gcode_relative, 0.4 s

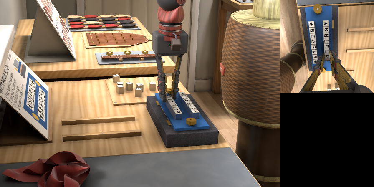R 414 300 74, -1 -1 -100, 99 16 -1, 18. Camera 526 1555 555, -2 -93 -36, -100 2 1

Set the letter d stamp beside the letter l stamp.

G91 G1 X-0.2 Y0.4 Z-0.4 A-0.3 B0.4 C-0.1 S28.5
